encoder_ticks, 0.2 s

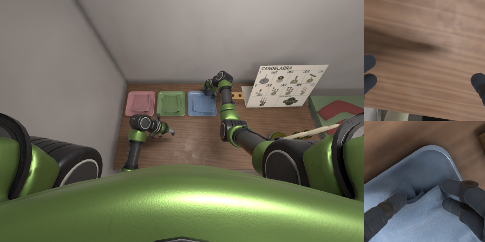R joints 3 23 63 33 -70 105, 635 -207 34, 2 -10 -99, -44 -89 8, 38, tips 0 -28 145, 12 27 147, -12 27 146. L joints -11 -25 130 37 -91 111, 299 113 127, 0 2 -100, 9 -100 -2, 105, tips 0 62 146, 12 -61 147, -12 -61 147. Torso joints 677. Base. Head 0 69. Camera 89 0 897, 36 0 -93, 0 -100 0
2081,2306,2762,2424,1251,3238,38,0,-28,145,12,27,147,-12,27,146,1923,1761,3522,2471,1009,3315,105,0,62,146,12,-61,147,-12,-61,147,677,0,0,2048,2047,2830

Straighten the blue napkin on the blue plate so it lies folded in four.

2082,2305,2791,2419,1227,3253,40,0,-29,145,12,28,147,-12,28,146,1923,1761,3522,2471,1009,3315,105,0,62,146,12,-61,147,-12,-61,147,677,0,0,2048,2047,2830
